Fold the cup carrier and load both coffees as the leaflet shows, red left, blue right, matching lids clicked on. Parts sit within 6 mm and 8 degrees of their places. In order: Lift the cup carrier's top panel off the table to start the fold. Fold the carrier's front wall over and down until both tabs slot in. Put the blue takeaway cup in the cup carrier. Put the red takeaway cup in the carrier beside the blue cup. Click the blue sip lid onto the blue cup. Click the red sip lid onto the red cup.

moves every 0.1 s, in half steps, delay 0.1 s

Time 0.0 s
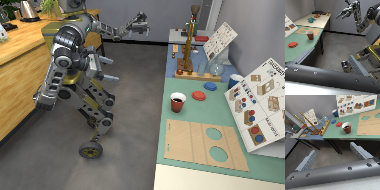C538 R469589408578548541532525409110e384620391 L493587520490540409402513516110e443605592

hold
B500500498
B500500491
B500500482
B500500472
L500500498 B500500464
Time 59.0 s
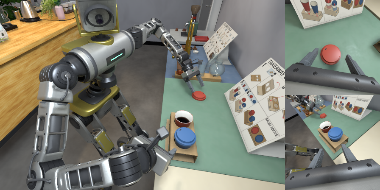C538 R520613326551559563577500437058e430616303 L587641442546570446424499435089e520569521

L515536484502500500500
L510528487
L507516493
L504508499
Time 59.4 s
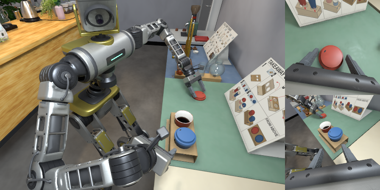C538 R520613326551559563577500437058e430616303 L590647439545571446424500435089e528569517

hold
hold
L500500500500500500479
hold
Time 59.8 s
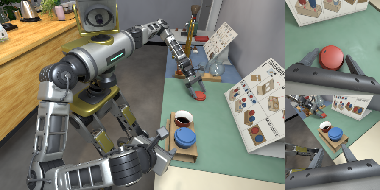C538 R520613326551559563577500437058e430616303 L590648439546571446424500435089e529569516

hold
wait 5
L500500502
hold
hold
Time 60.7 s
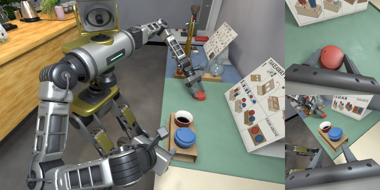C538 R520613326551559563577500437058e430616303 L590648439546571446424500435071e529569516

hold
L497490495500502498500
L494476489500506498500
L484454473500512500500
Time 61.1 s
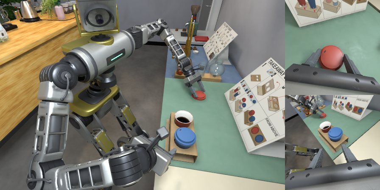C538 R520613326551559563577500437058e430616303 L590647438545571446423501436071e529569517

L472438459500520500500
L460428445500524500500
L454424432500526500500
L449422425500526500500
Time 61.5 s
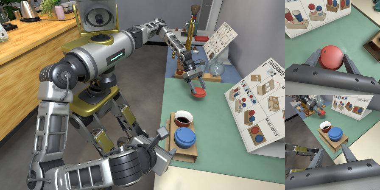C538 R520613326551559563577500437058e430616303 L583633429537571440415501448071e526569518

L446426420500524502500
L442438418500524502500
L441450414498526500500
L439472411498526500500
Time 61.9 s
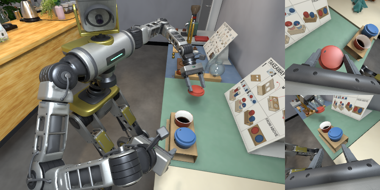C538 R520613326551559563577500437058e430616303 L571618411525571434406500465071e531568515

L438494407500524500500
L438510409500524500500e568488428
L442514418500522500500e562488427
L457512440500516500500
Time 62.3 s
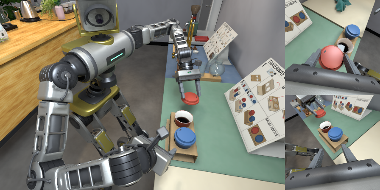C538 R520613326551559563577500437058e430616303 L558617392512571431402500483071e545566503

L474508461500510500500
L489502482
hold
hold
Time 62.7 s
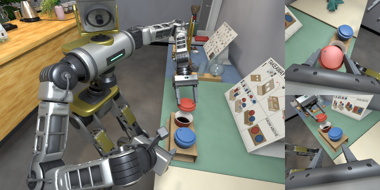C538 R520613326551559563577500437058e430617303 L553619385508571430401500489071e552565494

L497502493
L493504481
L489508466
L487510457498500500500
L485510457
